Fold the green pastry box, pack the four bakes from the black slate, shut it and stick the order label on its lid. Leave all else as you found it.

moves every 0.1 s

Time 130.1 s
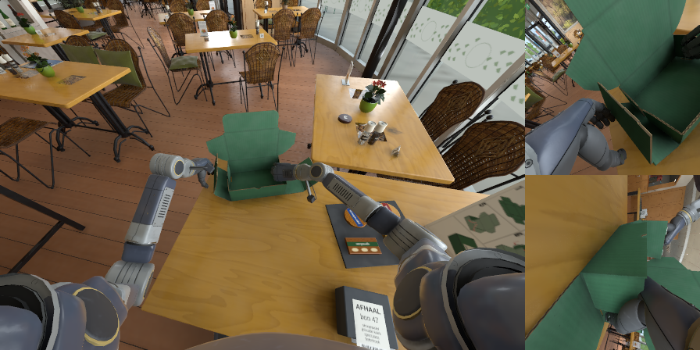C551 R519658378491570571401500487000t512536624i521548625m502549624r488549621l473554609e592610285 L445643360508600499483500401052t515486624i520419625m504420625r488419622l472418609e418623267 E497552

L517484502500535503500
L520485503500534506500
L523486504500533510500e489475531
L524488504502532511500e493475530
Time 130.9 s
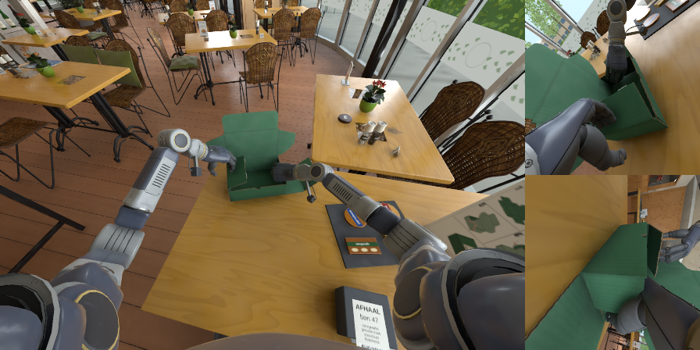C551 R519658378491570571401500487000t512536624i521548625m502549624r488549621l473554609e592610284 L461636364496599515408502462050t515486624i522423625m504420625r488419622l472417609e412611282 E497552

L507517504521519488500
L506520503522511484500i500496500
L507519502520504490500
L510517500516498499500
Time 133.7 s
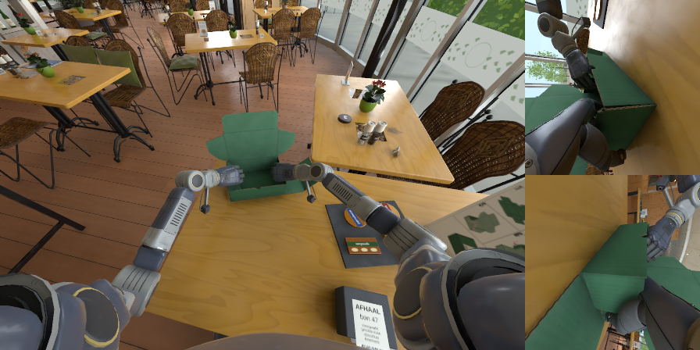C551 R519658378491570571401500487000t512536624i521548625m502549624r488549621l473554609e592610285 L466653366489577563401497486048t515486624i520420626m504428626r488429622l472426609e422626262 E497552

L496502499t501492499i500505499m500502499
L496502500t501491499m500503499r500501500l500502500
L496502500500500499500i500505499
L496503500500499498500t500495500i500506500m500504500r500502500l500502500
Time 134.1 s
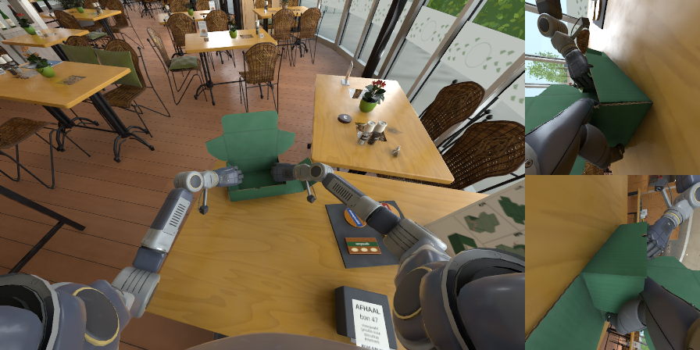C551 R518658378491570571401500487000t512536624i521547625m502549624r488549621l473554609e592610285 L464654366490577563401498486038t516478623i520422625m504428625r488430622l472428609e422627261 E497552

L497504500501499498500t500495499i500507499m500505499r500502500l500502500
L497504500t500495499m500506499r500502500l500502500
L498504500500500500500t500495499i500506499
Lt500496499i500506499m501505499
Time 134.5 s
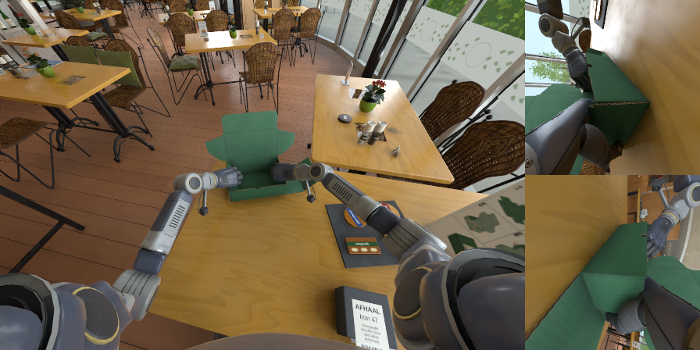C551 R518658378491570571401500487000t512536624i521547625m502549624r488549621l473554609e592610285 L464655366491576564401500485030t516472623i520425625m503430625r488432621l472430609e422627260 E497552

Lt500494499i500508499m501506499r500502500l501502500
Lt500494499i500508499m501507499r500503500l501503500
Lt500493499i500509499m500507499
Lt500493499i500509499m500507499r500502500l500502500
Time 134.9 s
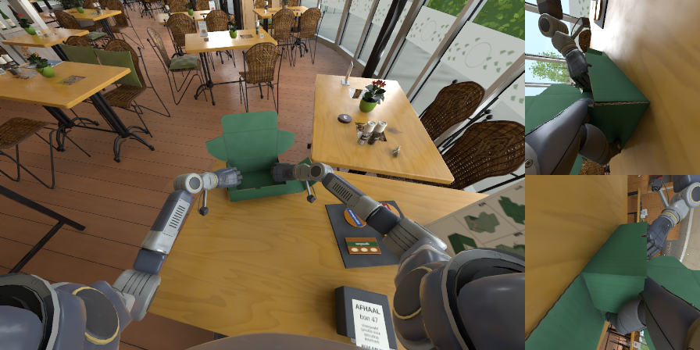C551 R518658378491570571401500487000t512536624i521547625m502549624r488549621l473554609e592610285 L464656366491576564401500485023t516468622i520429625m504433625r488435621l473433609e422627260 E497552

L498503500t501491498i500509499m500508499r500502500l500502500
L498505500t501489497i500510498m501509498r500503500l500503500
L498508500t502488497i500511498m501509498l500503500
L498510500t502487496m501509498r500503500l500503500
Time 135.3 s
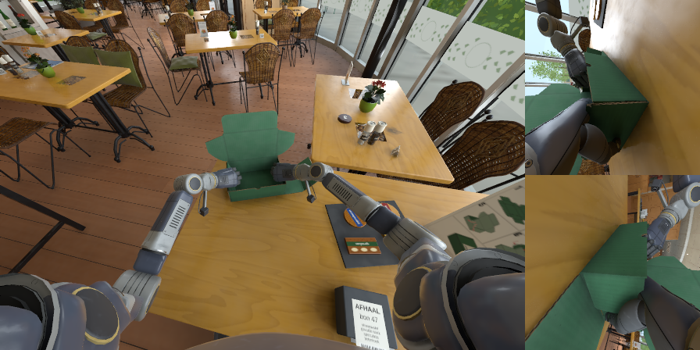C551 R518658378491570571401500487000t512536624i521547625m502549624r488549621l473554609e591610285 L464656366490576564401500485017t515467622i521433625m504436625r488438622l473436609e422627260 E497552

L499512500t503485496i500510498
L499515500t503484495i500511497m500509497r500503500l500502500
L499517500t503482494i500510497m500509497l500502500
L499519500t503481493i500510497m500509497r500503500l500502500
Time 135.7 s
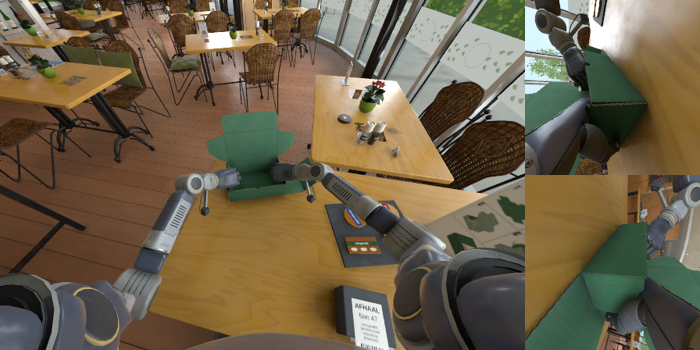C551 R518658378491570571401500487000t512536624i521547625m502549624r488549621l473554609e591610286 L464657367489577563401499483011t513466622i521440624m504441624r488441622l473439609e422627261 E497552

L498520500t504480493l500502500
L499520501t505479492i499508497m500507497l500502500
L499520501t505478492i499508498m500507498r500502500l500502500
Lt506477491i500508498m501507498
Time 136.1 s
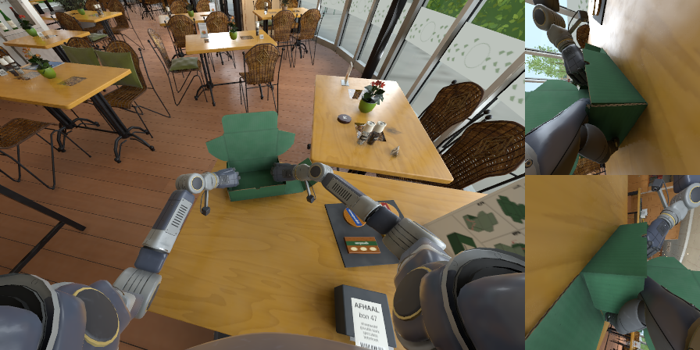C551 R518658379491570571401500487000t512536624i521547625m502549624r488549621l473554609e591610286 L463657367487578561402498482006t512464622i520444623m504444624r488443622l472441609e422627262 E497552

Lt506476491
Lt506476490i500507497
Lt506475489m500506497
L499520501t507474488i499508496m500507497
L499521501t506480492i499504498m500505498
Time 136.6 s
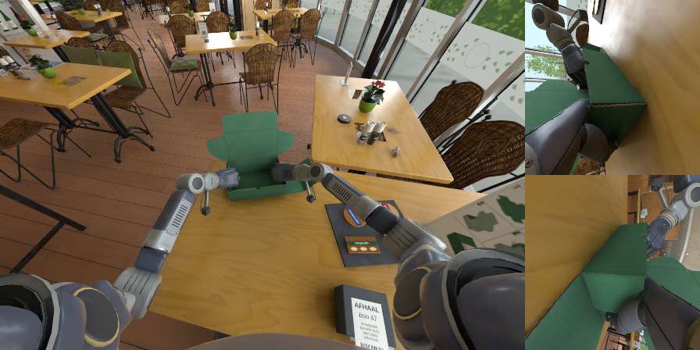C551 R518658379491570571401500487000t512536624i521548625m502549624r488549621l473554609e591610286 L463657367487578561402498481004t512464622i521445623m504444624r488443622l472442609e422627262 E497552

Lt505486495i500501499m500503498r500503499
L499522501t505490497i500499500m500502499
Lt504492498i500498500
Lt504494499i500498501m500501500r500501499
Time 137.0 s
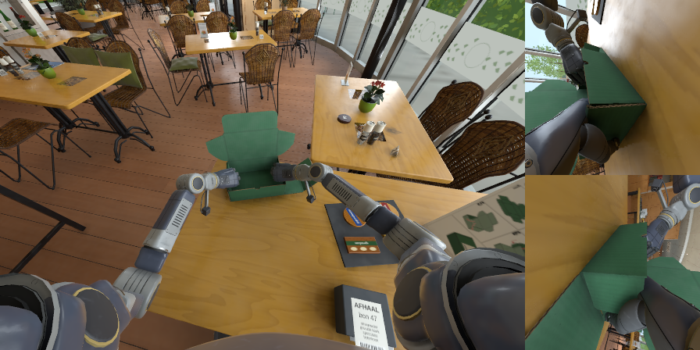C551 R518658378491570571401500487000t512536624i521547625m502549624r488549621l473554609e591610286 L463658367487578561402498482007t512466623i520443623m504445624r488445622l472442609e422627263 E497552

L499520501t504494499i500497501
L498520501t504495499
L498521501t503495499i500498501
Lt503495499m500499500
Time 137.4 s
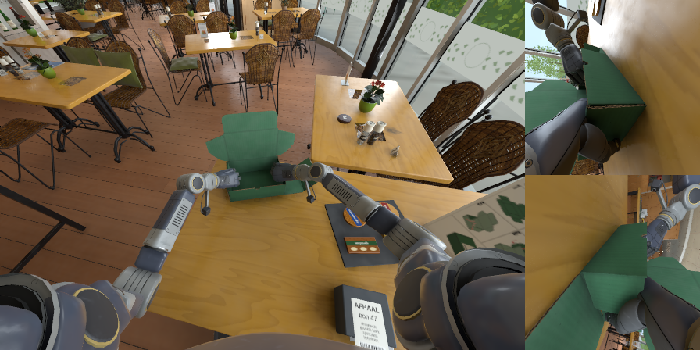C551 R518658378491570571401500487000t512536624i521547625m502549624r488549621l473554609e591610286 L464659367488579560402498482010t513467623i520440624m504445624r488445621l472442609e422627263 E497552

Lt503496499r500499500
L498520501
L497521501t502494499i500501500m500502500l500502500
Lt502494499
R499502502500500500500 L499502502500500500500
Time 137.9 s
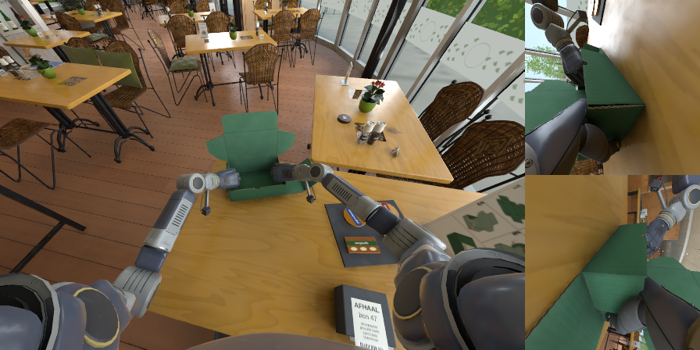C551 R518658378491571570401500487000t512536624i521547625m502549624r488549621l473554609e591610286 L463659367487580559402497481009t514467624i520441625m504445625r488444621l472443609e422627263 E497552

Lr500499500
Lt501495499i500501500m500503499l500501500
hold
hold
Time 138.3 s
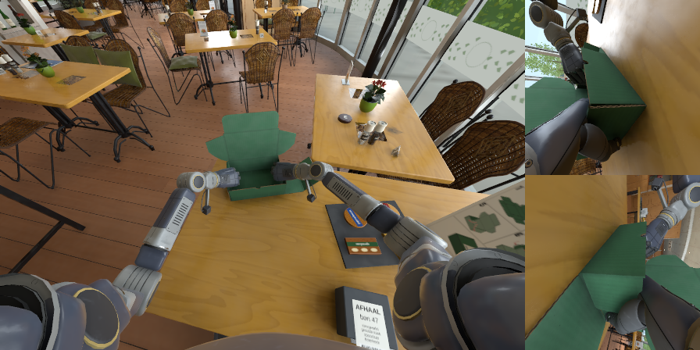C551 R519658378491571570401500488000t512536624i521547625m502549624r488549621l473554609e592609285 L464658366487580558402497481008t515466624i520441625m504445625r488443621l472444609e422627262 E497552

Lt500494499i500501500m500503499l500501500
L499506499r500499500
L498512498505502499500
L497515497
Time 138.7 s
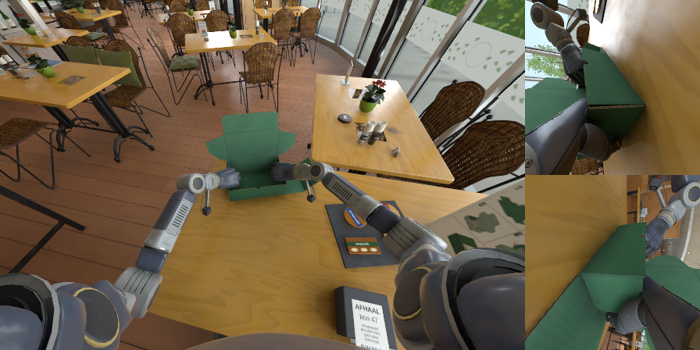C551 R518658378491571570401500488000t512536624i521547625m502549624r488549621l473554609e591609285 L464659367487579560402499481008t515467624i520442625m504445625r488442621l472445610e422627261 E497552

L497516497504502500500t501493498
R498502500 L497516498
hold
hold
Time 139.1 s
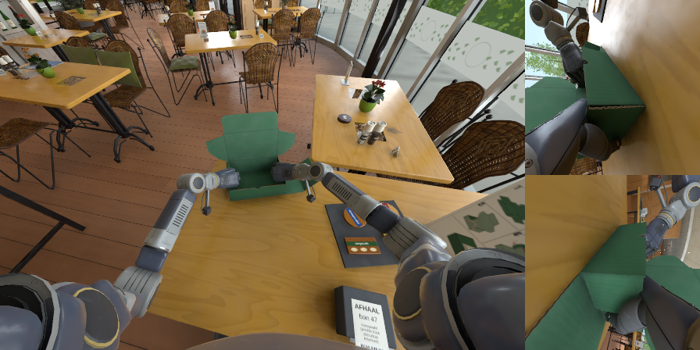C551 R518658378492571569401500488000t512536624i521547625m502549624r488549621l473554609e591609286 L463659367487580559402498480007t515466624i520442625m504445625r488442621l472445610e422627262 E497552

L498515498505503501500t502485495i500505498m500505498l501502499
L500515498504503505500t504471487i500512495m501509496r500502499
L502514498504503506500t506460477i499518491m501513493r500504499l501503499
Lt506461477
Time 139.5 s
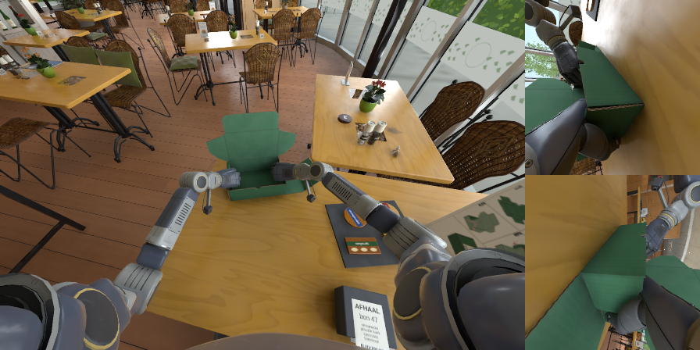C551 R519658378492572569401500488000t512536624i521548625m502549624r488549621l473554609e591609286 L464659367482579559402492481003t514463623i517445623m504445625r488444620l472446609e422626264 E497552

Lt506461477i501517492m501514493
Lr501503499
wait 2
Rt504527489i498486493m502495497r500498499
Rt500503500i500499500m500499500r500499500
Rt500499500i500501500m500501500r500501500l500501500
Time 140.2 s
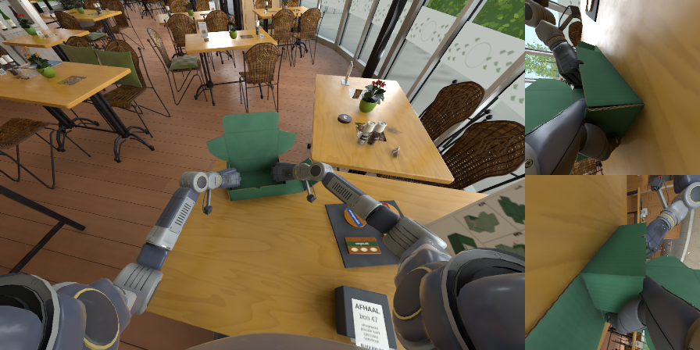C551 R519658378491571570401500487000t512535625i521549625m502549625r488549621l473554609e591609286 L464659367482579559402492481003t515463623i518445623m505445625r488445620l472446609e422626264 E497552

Rt500498500i500502501m499503500r500503500l500503500
Rt500498499i500506501m499504499r500505500l500505500
Rt501496499i501512500m499510500r500508501l500507500
Rt502487499i500522499m500515501r500517502l499514501
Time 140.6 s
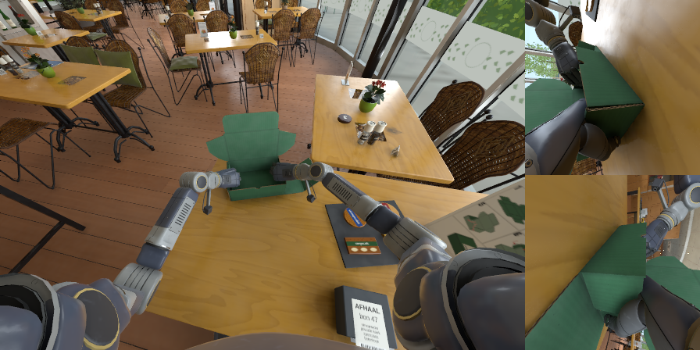C551 R519658378491571570401500487010t513530624i521555626m501556624r488556622l473560609e591610286 L464659367482579559402492481003t515463623i518445623m505445625r488445620l472446609e422626264 E497552

Rt503486500i500512499m502511501r499514501
Rt502490500i499511500m501509501r500508500l500508500
Rt501500500m502505500r500504499l500503500
R499497499t500505500i500503500
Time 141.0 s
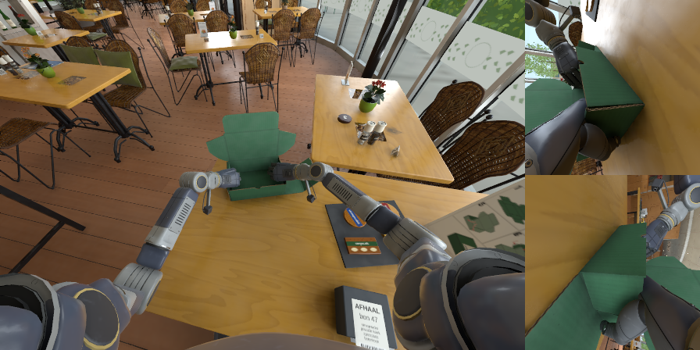C551 R519658378491571570401500487034t515520624i521569625m503568625r487569622l473571609e591610285 L464659367483579559402492482003t515463623i518445623m505445625r488445620l472446609e422626264 E497552

R499488499t500506500
R499478499t500495500i500508500m500509500r500509500l500509500
R499471499500500500500t500490500i500511500m500512500r500511500l500512500
R499467498e512484506
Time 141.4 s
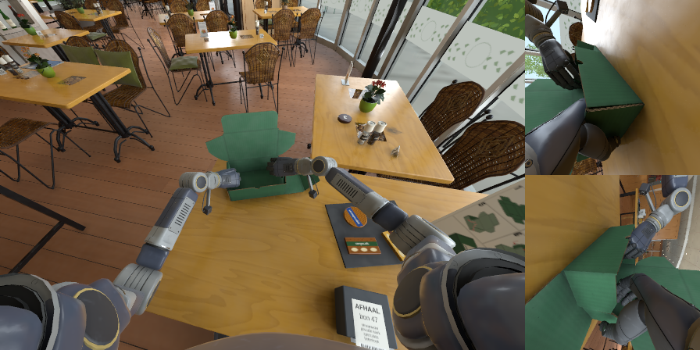C551 R518647377491570571401500487047t515516624i521578625m504578625r487578622l472581610e594607286 L464659367483579559402492482003t515463623i518445623m505445625r488445620l472447609e422626263 E497552

R501464498m500504500e513482506
R504466498497503501500 L502513498504501501500
R508474498491509502500
R512481498485516503500
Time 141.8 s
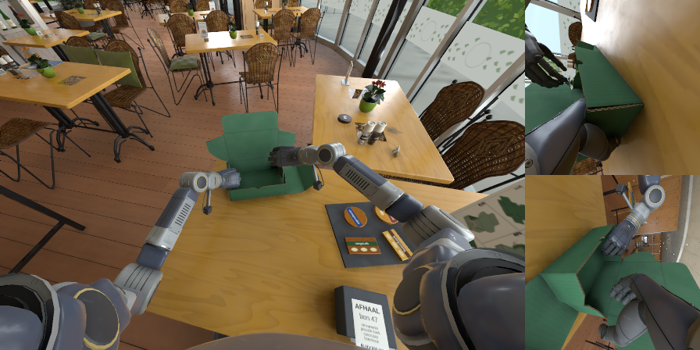C551 R522634376496576564400497497052t515513624i521580625m504580625r487580621l472583609e599599289 L464659367483579559402492482003t515463623i518445623m505445625r488445620l472447609e422626263 E497552

R516486498481521503500
R518489498478524504500
R520490498477525505500e504482510
R522493499477525504500
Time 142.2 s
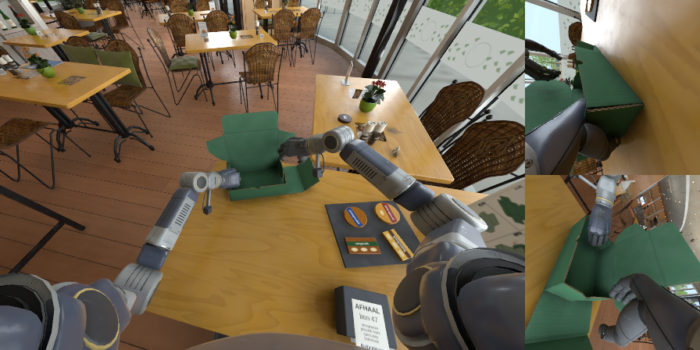C551 R531630374509593534406497534052t515513624i521580625m504580625r487580621l472583609e602592292 L464659367483579559402492482003t515463623i518445623m505445625r488445620l472447609e422626263 E497552

R523494501477525504500
R524497502479526506500
R527500504484528507500
R530502505489530507500e507499493
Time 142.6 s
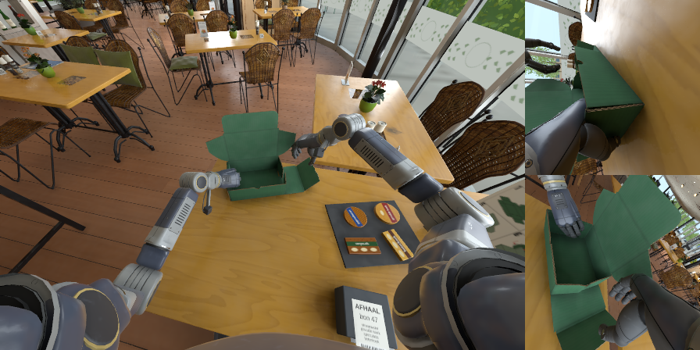C551 R543629374507600503428503570052t515513624i521580625m504580625r487580621l473583609e602588294 L464659367483579559402492482003t515463623i518445623m505445625r488445620l472447609e422626263 E497552

R532505507492531507500e509502488
R532509508494532508500e507506488
R531512509495533508500e505508488
R529515508495529508500
